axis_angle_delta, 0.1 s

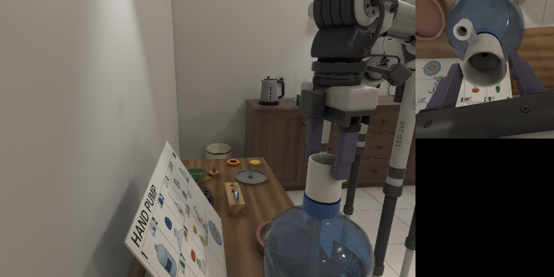R 759 350 335, 0 -1 -100, 28 96 -1, 61. Base. Camera 1105 607 504, -45 -84 -31, -88 48 -2

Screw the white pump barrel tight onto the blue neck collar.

position: 0.0 0.0 0.0; rotation: 0.00 0.00 1.00 3.0
base: 0.0 0.0 0.0
